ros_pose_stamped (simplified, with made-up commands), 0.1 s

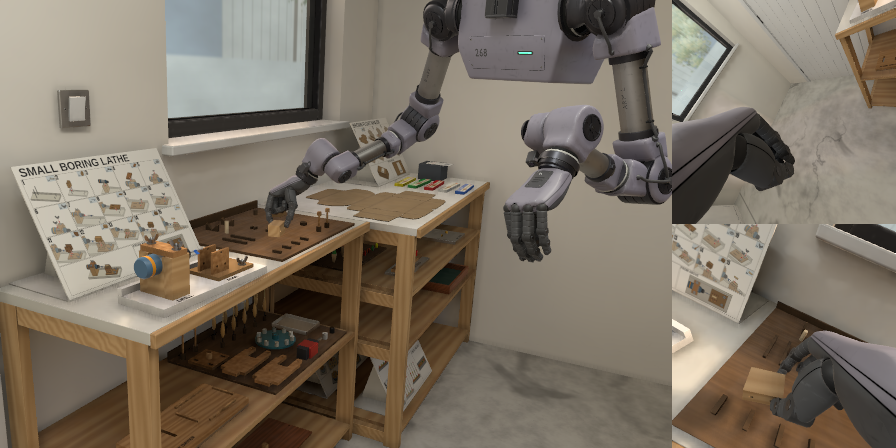R 348 -499 72, 20 18 -96, 50 -86 -6, 14, tips 14 26 124, 22 67 125, 5 45 63, -12 43 56, -28 40 51. L 345 322 213, -3 16 -99, -100 5 4, 0, tips 14 -41 123, 21 -51 125, 5 -50 125, -11 -51 122, -29 -52 109. Base. Camera 1154 927 493, -55 -79 -25, -83 56 4
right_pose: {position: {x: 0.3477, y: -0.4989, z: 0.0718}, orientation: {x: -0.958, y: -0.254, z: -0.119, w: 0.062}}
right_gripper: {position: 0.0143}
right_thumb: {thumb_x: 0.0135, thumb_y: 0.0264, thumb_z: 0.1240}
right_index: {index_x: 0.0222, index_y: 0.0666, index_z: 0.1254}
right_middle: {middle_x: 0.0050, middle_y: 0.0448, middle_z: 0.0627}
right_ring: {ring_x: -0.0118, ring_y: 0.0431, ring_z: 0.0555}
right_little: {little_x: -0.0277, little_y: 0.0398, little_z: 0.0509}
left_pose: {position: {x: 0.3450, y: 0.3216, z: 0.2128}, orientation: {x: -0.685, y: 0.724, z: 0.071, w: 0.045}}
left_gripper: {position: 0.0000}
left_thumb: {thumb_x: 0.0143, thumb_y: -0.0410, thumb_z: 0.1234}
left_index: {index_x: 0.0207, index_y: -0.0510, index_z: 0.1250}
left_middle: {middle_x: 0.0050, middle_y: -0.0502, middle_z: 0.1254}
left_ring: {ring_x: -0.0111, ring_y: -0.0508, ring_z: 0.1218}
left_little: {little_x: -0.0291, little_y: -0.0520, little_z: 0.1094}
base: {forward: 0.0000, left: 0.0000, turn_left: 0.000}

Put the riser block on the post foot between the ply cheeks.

right_pose: {position: {x: 0.3900, y: -0.4694, z: 0.0828}, orientation: {x: -0.966, y: -0.224, z: -0.117, w: 0.063}}
right_gripper: {position: 0.0000}
right_thumb: {thumb_x: 0.0188, thumb_y: 0.0538, thumb_z: 0.1147}
right_index: {index_x: 0.0203, index_y: 0.0396, index_z: 0.1141}
right_middle: {middle_x: 0.0050, middle_y: 0.0446, middle_z: 0.0632}
right_ring: {ring_x: -0.0116, ring_y: 0.0425, ring_z: 0.0558}
right_little: {little_x: -0.0275, little_y: 0.0399, little_z: 0.0509}
left_pose: {position: {x: 0.3451, y: 0.3215, z: 0.2128}, orientation: {x: -0.685, y: 0.724, z: 0.070, w: 0.044}}
left_gripper: {position: 0.0003}
left_thumb: {thumb_x: 0.0151, thumb_y: -0.0432, thumb_z: 0.1228}
left_index: {index_x: 0.0207, index_y: -0.0484, index_z: 0.1243}
left_middle: {middle_x: 0.0050, middle_y: -0.0494, middle_z: 0.1250}
left_ring: {ring_x: -0.0114, ring_y: -0.0507, ring_z: 0.1218}
base: {forward: 0.0003, left: -0.0001, turn_left: 0.000}
